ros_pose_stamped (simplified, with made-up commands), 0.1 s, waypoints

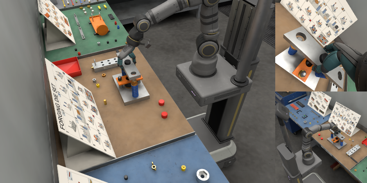R 480 -10 144, -12 0 -99, 99 0 -12, 37, tips 13 11 105, 20 64 105, 6 58 105. Base. Camera 707 864 825, -21 -70 -69, -94 34 -5
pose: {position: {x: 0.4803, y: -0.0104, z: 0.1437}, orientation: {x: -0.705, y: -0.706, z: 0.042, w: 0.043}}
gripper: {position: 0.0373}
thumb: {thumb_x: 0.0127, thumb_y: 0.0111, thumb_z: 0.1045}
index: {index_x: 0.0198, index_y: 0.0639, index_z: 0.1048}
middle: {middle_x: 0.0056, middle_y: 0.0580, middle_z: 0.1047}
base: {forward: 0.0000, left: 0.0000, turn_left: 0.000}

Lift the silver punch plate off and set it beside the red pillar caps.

pose: {position: {x: 0.4807, y: -0.0104, z: 0.1573}, orientation: {x: -0.708, y: -0.704, z: 0.039, w: 0.042}}
gripper: {position: 0.0223}
thumb: {thumb_x: 0.0139, thumb_y: 0.0343, thumb_z: 0.0994}
index: {index_x: 0.0188, index_y: 0.0527, index_z: 0.1031}
middle: {middle_x: 0.0045, middle_y: 0.0464, middle_z: 0.1012}
base: {forward: 0.0001, left: -0.0007, turn_left: 0.000}
